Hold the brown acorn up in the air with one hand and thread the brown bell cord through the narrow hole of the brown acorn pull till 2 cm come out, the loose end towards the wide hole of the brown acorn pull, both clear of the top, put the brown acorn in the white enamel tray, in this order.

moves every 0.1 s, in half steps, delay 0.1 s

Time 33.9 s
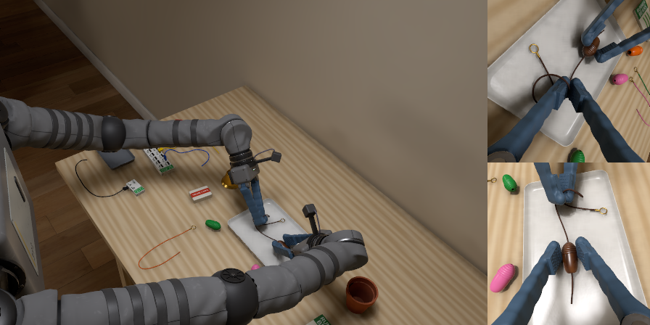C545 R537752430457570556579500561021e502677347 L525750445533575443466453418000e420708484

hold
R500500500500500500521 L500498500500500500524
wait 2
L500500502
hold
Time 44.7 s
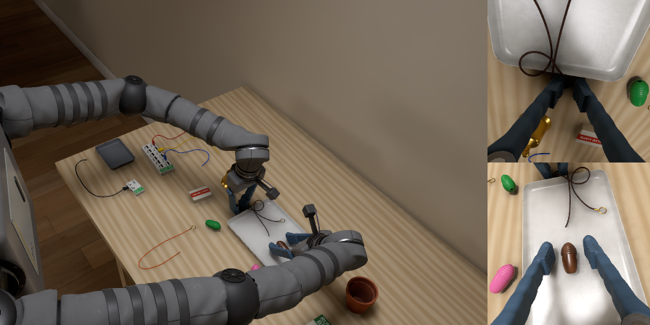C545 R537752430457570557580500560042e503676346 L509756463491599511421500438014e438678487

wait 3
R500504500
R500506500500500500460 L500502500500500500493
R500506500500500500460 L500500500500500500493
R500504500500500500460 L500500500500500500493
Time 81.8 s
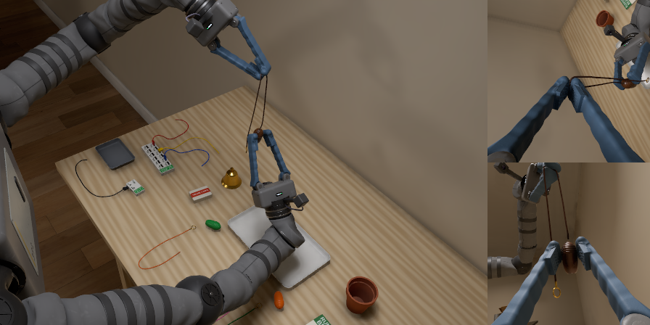C545 R518679457472424559587505548022e488699358 L519637455574560468442580515000e413649510

R500496500
R500494500
R500494500
R500494500
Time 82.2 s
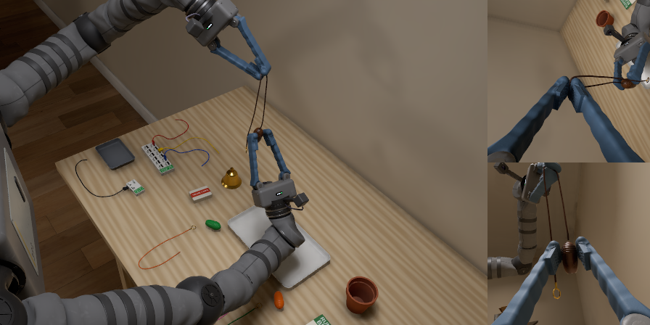C545 R518678457472424559587505549022e488699357 L519637455574560468442580515000e413649510

R500494500
R500494500
R500494500
R502494500
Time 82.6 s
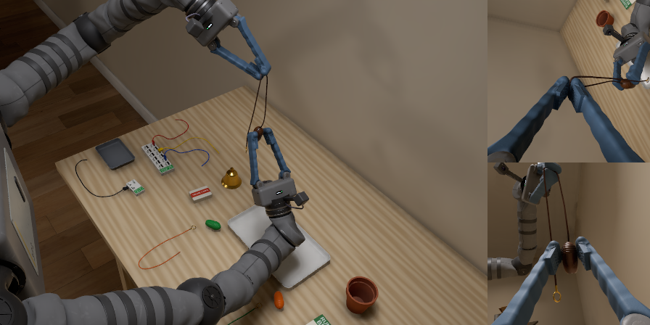C545 R518677457472425559587505549022e488699356 L519637455574560468442580515000e413649510

R502492500
R502492498
R500492498
R500492500
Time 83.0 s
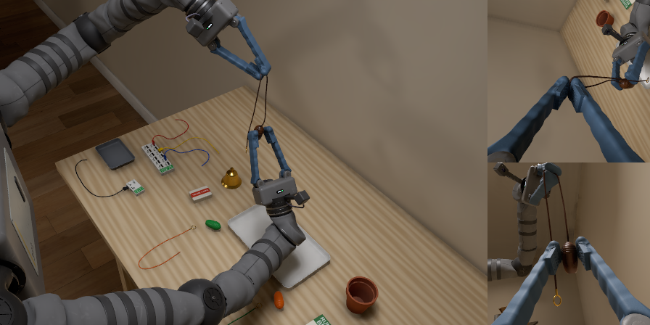C545 R518676457472425559587505548022e489699355 L519637455574560468442580515000e413649510

R500496500
hold
hold
hold
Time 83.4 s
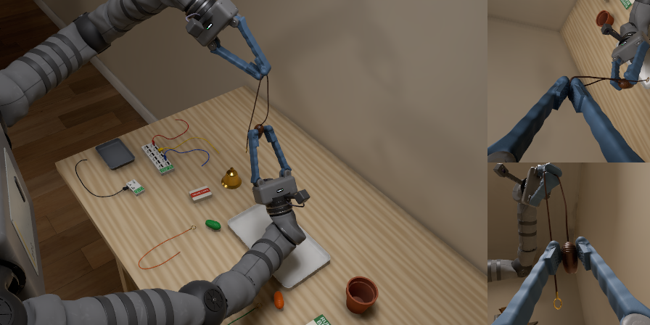C545 R518676457472424559587505548022e489699355 L519637455574560468442580515000e413649510

hold
hold
hold
hold
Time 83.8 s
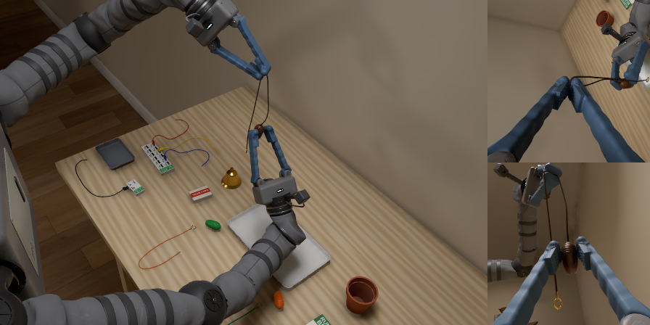C545 R518676457472424559587505548022e489699355 L519637455574560468442580515000e413649510

R500500500502500502500
R502500500505500503500
R502500498507500507500
R504500497507500507500
R504500497507500507500
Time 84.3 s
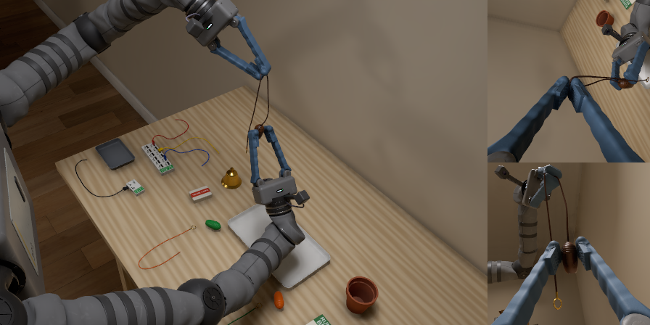C545 R518676457473423557587506549022e488699357 L519637455574560468442580515000e413649510

R504502497507500507500
hold
R500500500505500505500
hold
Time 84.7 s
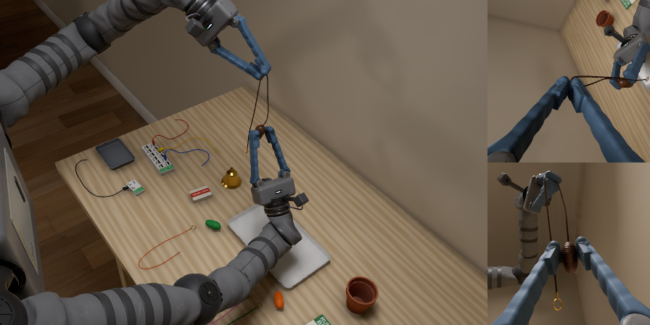C545 R519676457476420554587507549022e486700359 L519637455574560468442580515000e413649510

R500500500
hold
hold
hold
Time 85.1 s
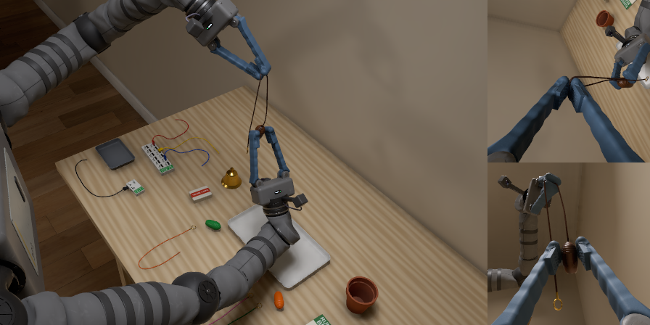C545 R519676456477419554587508549022e486700360 L519637455574560468442580515000e413649510

hold
hold
hold
hold
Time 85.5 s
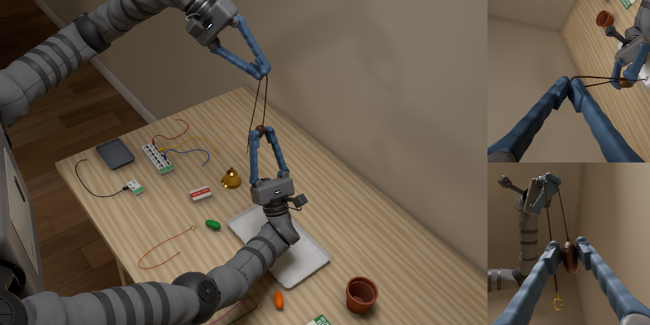C545 R519676456477419554587508549022e486700360 L519637455574560468442580515000e413649510

R498500502498500498500 L500504500
R496500503497500496500 L500506500
R496500503497500494500 L500508500
R498500500495500495500 L500508500
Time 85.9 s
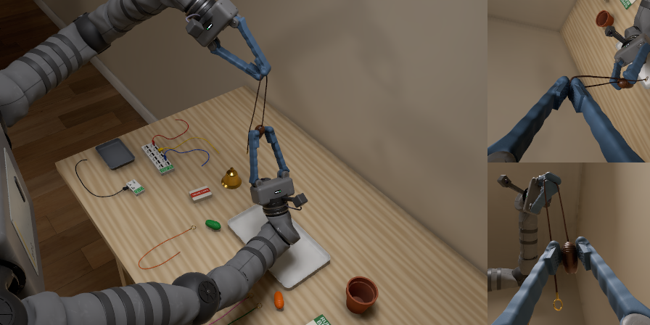C545 R519676457476420554587507549022e486700359 L519638455574560468442580515000e413649510

L500508500
R502500498495500497500 L500510500
R502500500495500495500 L500510502
R502500500 L500510502
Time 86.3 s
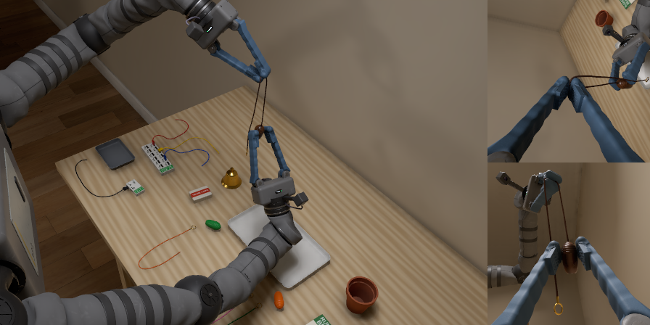C545 R519676457474421556587506549022e487699357 L519639455574560468442580515000e413650511

R502500500495500495500 L500508500
R502500498495500495500 L500508500
R502500498495500493500 L500510500
R502500498495500493500 L500510500
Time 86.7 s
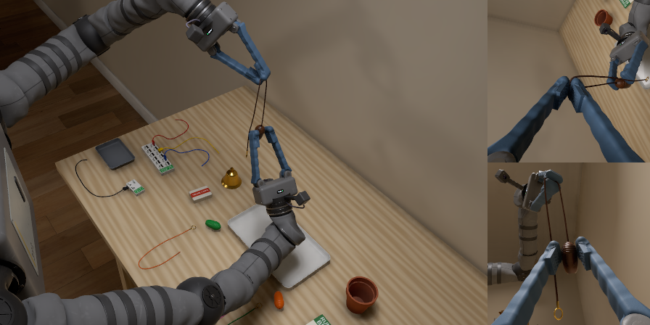C545 R519676457472424558587505549022e489699356 L519641455574560468442580515000e413651511

R500500500495500493500 L500510500
R500498500495500493500 L500508500
L500506500
hold
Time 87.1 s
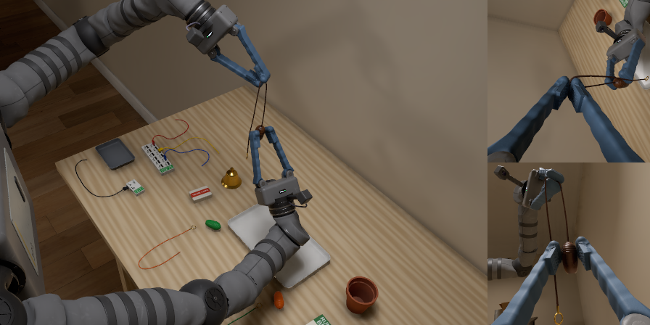C545 R519676456469427560587503548022e490698354 L519642455574560468442580515000e412652511

hold
hold
hold
L500502500
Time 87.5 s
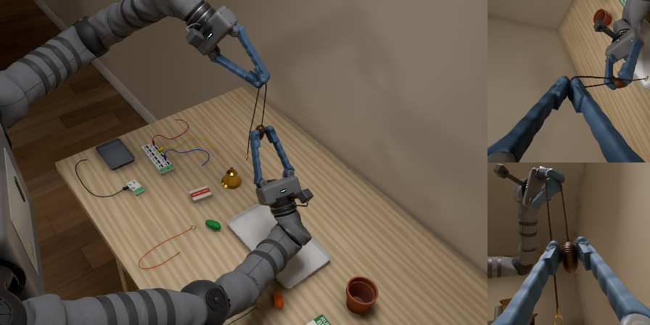C545 R519676456468427561587503548022e490697354 L519642455574560468442580515000e412652511

R500500498498500498500 L500506500
L500508500
L500510500
R500500500498500498500 L500510500
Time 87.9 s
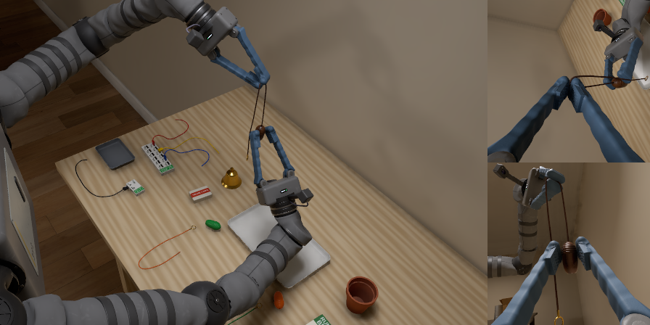C545 R519676456468428562588503548022e491698353 L519643455574560468442580515000e412652511

L500510500
R502500500498500498500 L500510500
R500500500498500498500 L500510500
R500500500498500498500 L500510500
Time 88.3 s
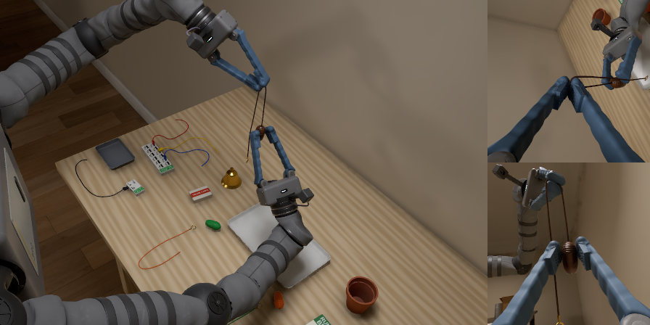C545 R519676456468429562588502548022e491697353 L519645455574560468442580515000e412653511

R500500500498500498500 L500510500
R502500500498500498500 L500510500
R500500500497500496500 L500510500
R500500500495500497500 L500510500
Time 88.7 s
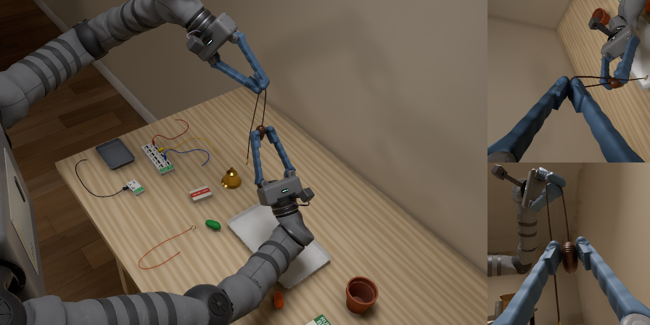C545 R519676456467430563588502548022e492697352 L519646455574560468442580515000e411654512

L500510500
R500500500495500497500 L500510500
L500510500
R502500500497500496500 L500510500
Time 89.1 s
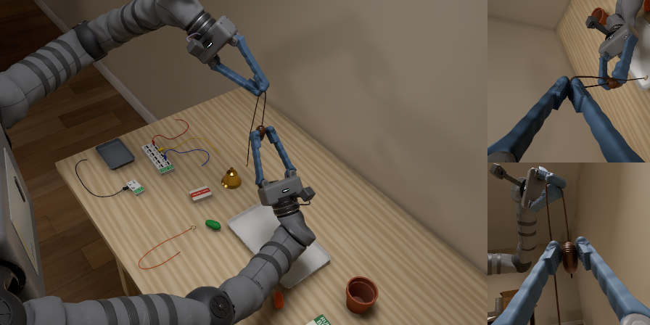C545 R519676456466432565588502548022e493697350 L519648455574560468442580515000e411655512

R502500500497500496500 L500512500
R502500500495500497500 L500514500
R500500500493500497500 L500518500
R500500500493500497500 L500520500
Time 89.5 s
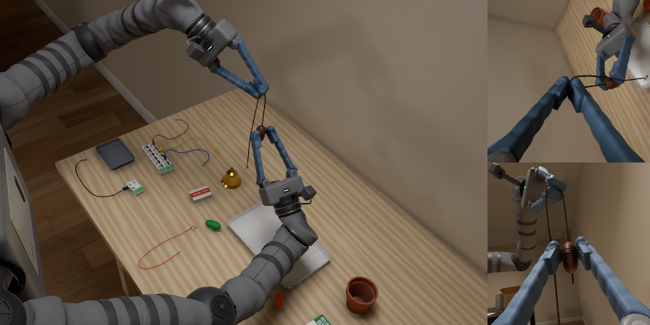C545 R519676456465434566588501548022e493696350 L519650455574560468442580515000e410656512

L500522500
R500500500496500499500 L500524500
Re508490497 L500522500
R500500500 L500522500
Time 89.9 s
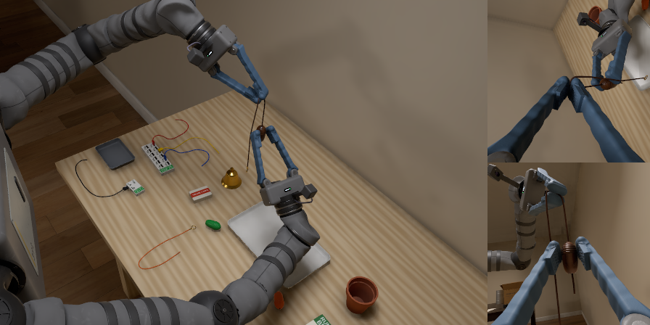C545 R519676456464436568588502548022e494696348 L519653455574560468442580515000e409658512

L500522500
L500524500
L500522500
L500522500
